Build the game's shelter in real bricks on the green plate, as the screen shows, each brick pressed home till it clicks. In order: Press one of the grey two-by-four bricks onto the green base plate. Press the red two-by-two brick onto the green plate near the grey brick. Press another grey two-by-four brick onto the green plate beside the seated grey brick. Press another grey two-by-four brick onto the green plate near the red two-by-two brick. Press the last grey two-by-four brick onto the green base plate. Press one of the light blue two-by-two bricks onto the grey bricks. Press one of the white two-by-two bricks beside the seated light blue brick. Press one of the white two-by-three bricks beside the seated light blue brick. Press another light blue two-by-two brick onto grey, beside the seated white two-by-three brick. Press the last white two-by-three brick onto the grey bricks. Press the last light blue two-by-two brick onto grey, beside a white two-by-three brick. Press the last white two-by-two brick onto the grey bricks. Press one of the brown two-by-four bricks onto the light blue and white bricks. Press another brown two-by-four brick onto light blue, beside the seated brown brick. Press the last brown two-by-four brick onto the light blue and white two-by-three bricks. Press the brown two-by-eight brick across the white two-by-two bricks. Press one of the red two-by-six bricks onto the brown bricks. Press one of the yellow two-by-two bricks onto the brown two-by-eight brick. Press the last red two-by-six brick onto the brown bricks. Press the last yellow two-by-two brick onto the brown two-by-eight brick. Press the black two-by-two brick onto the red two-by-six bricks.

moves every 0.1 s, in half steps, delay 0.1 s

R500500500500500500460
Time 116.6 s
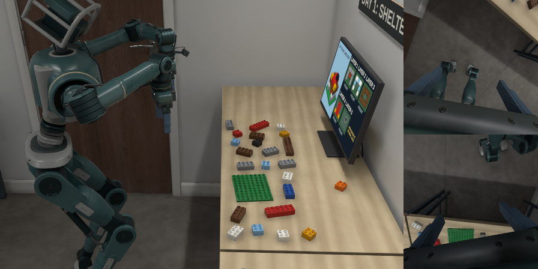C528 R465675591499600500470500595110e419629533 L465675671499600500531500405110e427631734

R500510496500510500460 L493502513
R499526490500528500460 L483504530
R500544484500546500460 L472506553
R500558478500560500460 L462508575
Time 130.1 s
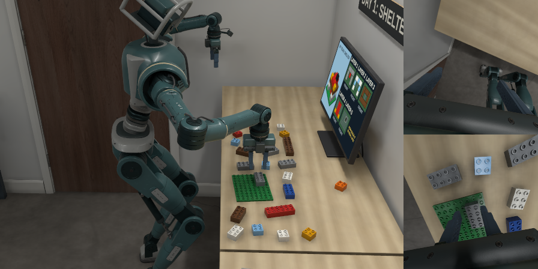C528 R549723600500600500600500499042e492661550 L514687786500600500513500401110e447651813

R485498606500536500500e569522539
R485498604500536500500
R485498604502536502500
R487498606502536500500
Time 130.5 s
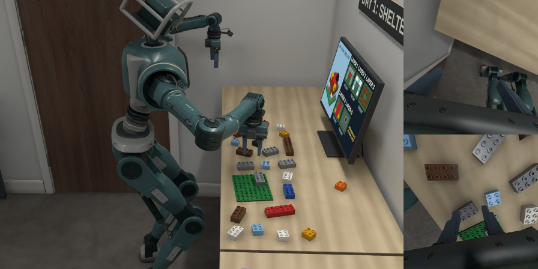C528 R545721625500600500595500470043e510668561 L514687786500600500513500401110e447652813

R485498606500536500500
R485498604500536500500
R485498604502536500500
R485500604502538500500
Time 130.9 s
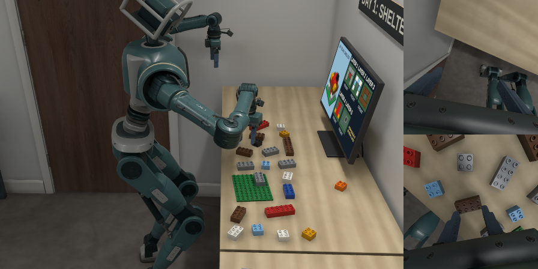C528 R542721645500600500586500449043e522673573 L514687786500600500513500401110e447652813

R487500604500538500500
R487500602500536500500
R486504598502536500500e538498588
R487510586502534500500e530486577
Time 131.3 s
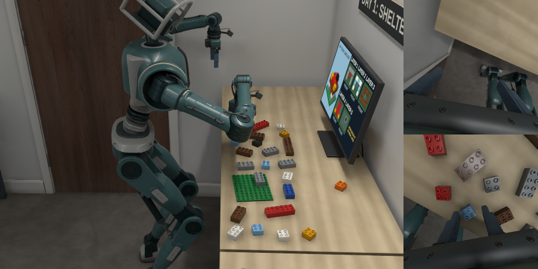C528 R539721667500600499569500428043e532678594 L514687786500600500513500401110e447652813

R490516559500530500500e516496557
R496520537500524500500
R498516516
R498506504502504500500
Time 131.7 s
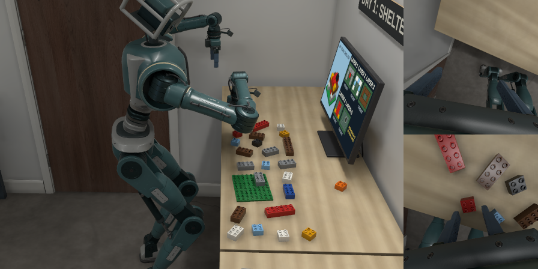C528 R537724682500600499550500413043e537678607 L514687786500600500513500401110e447651813

hold
hold
R500516500500498500500
R500532500
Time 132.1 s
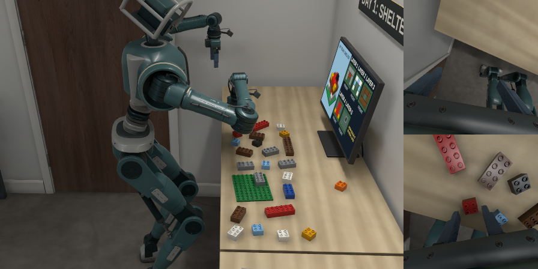C528 R537725682500600500549500413043e536678607 L514687786500600500513500401110e447651813

R500538500
R500534500
R500522500
R500512500
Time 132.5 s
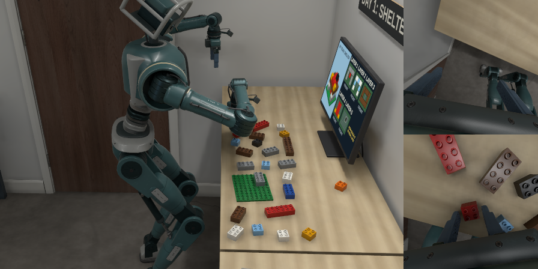C528 R537732682500600500550500414043e535681607 L514687786500600500513500401110e447651813

hold
hold
R500500500500500500460
R500500500500500500460
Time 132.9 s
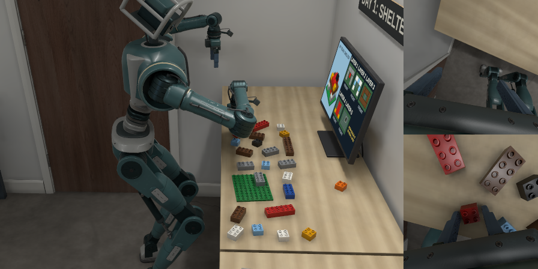C528 R537733682500600500550500414043e535682607 L514687786500600500513500401110e447651813

R500500500500500500462
hold
R500496498
R500472496
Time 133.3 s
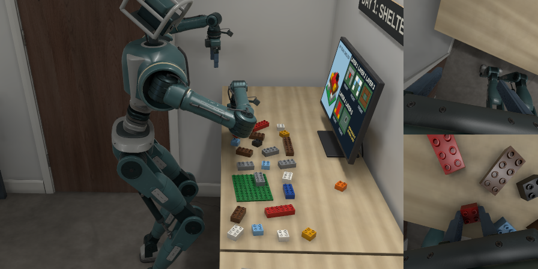C528 R537733682500600500550500414030e535682606 L514687786500600500513500401110e447651813

R501450488
R503454455500502500500
R504470423500506500500
R504484403500510500500
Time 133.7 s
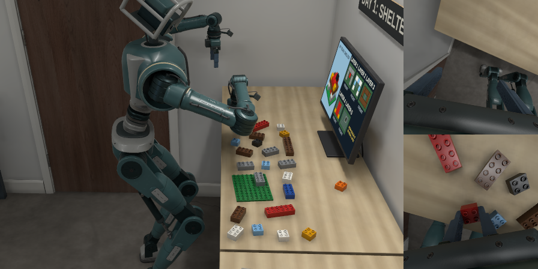C528 R537725675500600500549500413030e534677597 L514687786500600500513500401110e447651813

R505492399500514500500
R505494399498514500500
R503494399498514502500
R503496399498514500500
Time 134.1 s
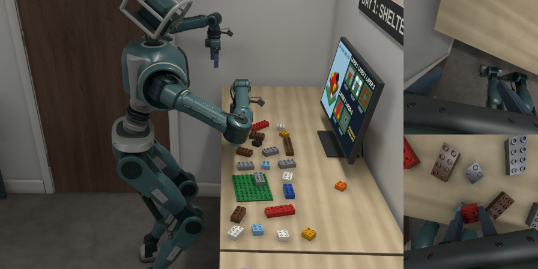C528 R538723656500600500542500409030e527675582 L514687786500600500513500401110e447651813

R505496399500514500500
R505496399500512500500
R505494399500512500500
R505494399498514500500
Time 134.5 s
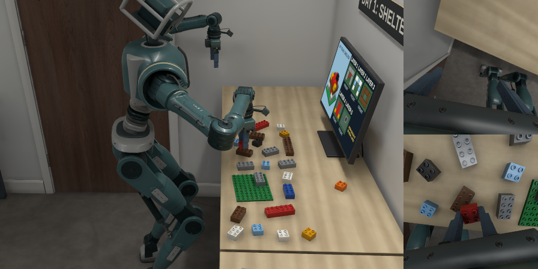C528 R539722634500600500532500405030e513670563 L514687786500600500513500401110e447651813

R505494399498514500500
R505496399500514500500
R505494399500514500500
R505494399500514500500
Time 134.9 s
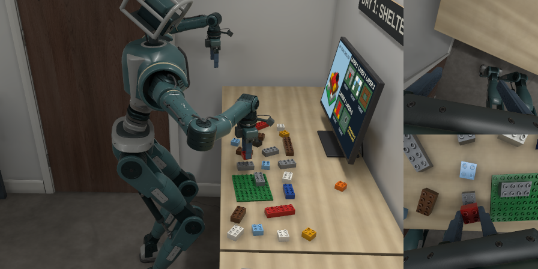C528 R541721610500600500521500402030e492661549 L514687786500600500513500401110e447651813

R503498401500514500500
R504502407498512500500
R503508419498512500500
R504516443500512500500
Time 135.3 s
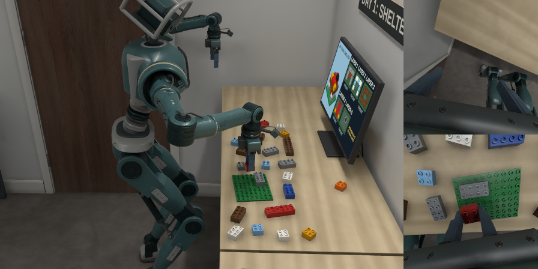C528 R541720591500600500512500401030e482655546 L514687786500600500513500401110e447651813

R500520466500510500500
R500514484
hold
hold
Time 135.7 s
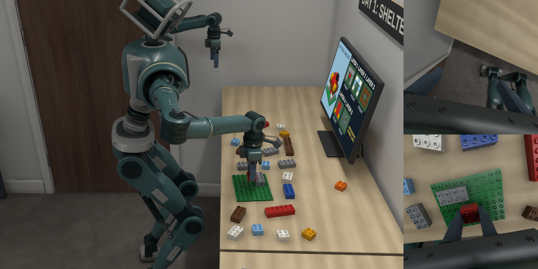C528 R542724582500600500505500400030e478654545 L514687786500600500513500401110e447651813

hold
R500516502
R502530502
R504530502
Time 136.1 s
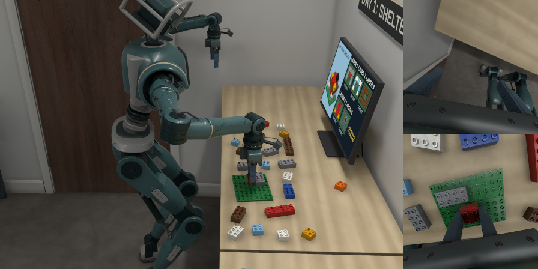C528 R542726582500600500506500400030e479654545 L514687786500600500513500401110e447651813

R504522502
R502516500
R500514500
R500516500
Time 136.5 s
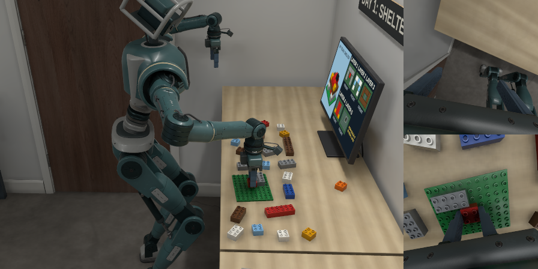C528 R543731583500600500506500400030e480655546 L514687786500600500513500401110e447651813

R500518500
R500526498
R498532498
hold
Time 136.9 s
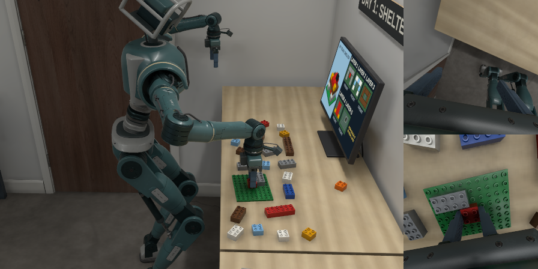C528 R543731583501600500505500400031e481656546 L514687787500600500513500401110e447651813

hold
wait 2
R498518498
R498508498
R498504500
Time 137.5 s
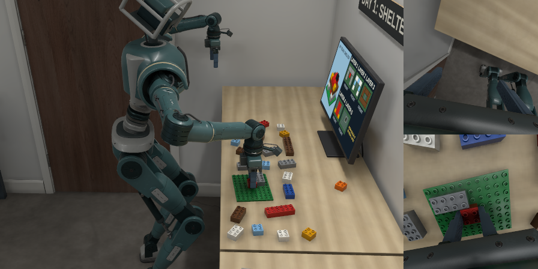C528 R543731583501600500506500400030e480656546 L514687787500600500513500401110e447651813

R498502500500502502510
R498500500500502502508
R500500500
hold
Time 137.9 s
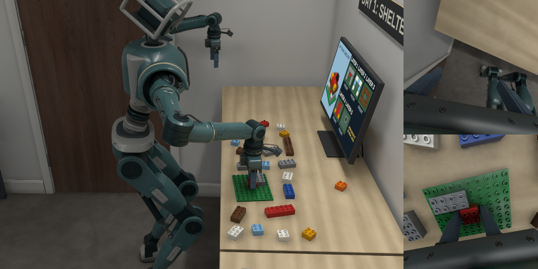C528 R542732583500600500505500400038e480656546 L514687786500600500513500401110e447651813

hold
R500498500
R500496500
hold
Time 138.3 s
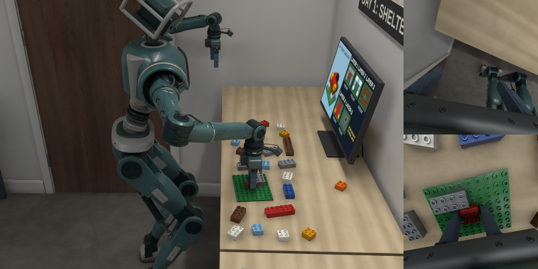C528 R543731583499600500505500400038e481656546 L514687786500600500513500401110e447651813

hold
R500500500500500500461
hold
hold
hold
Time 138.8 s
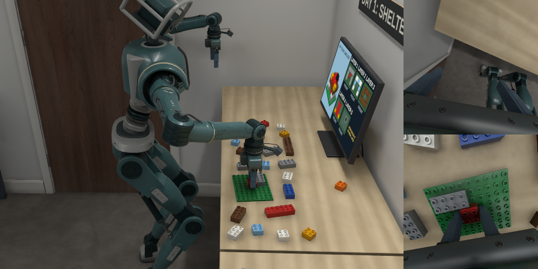C528 R543731583500600500505500400031e480656546 L514687786500600500513500401110e447651813

hold
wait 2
R500498498
hold
R500500498
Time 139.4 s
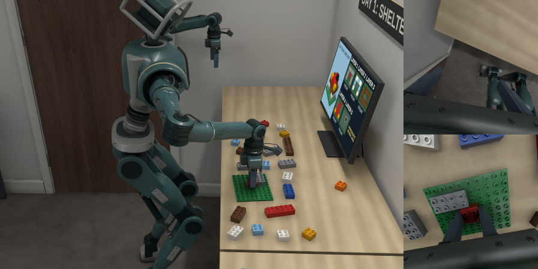C528 R542731582500600500505500400030e480655546 L514687786500600500513500401110e447651813

R500504498
R500508498
R500512500
R500516500
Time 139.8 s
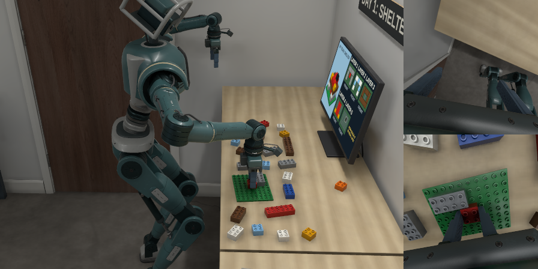C528 R542731582500600500505500400030e480655546 L514687786500600500513500401110e447651813

R500522500
R500524500
R500526500
hold
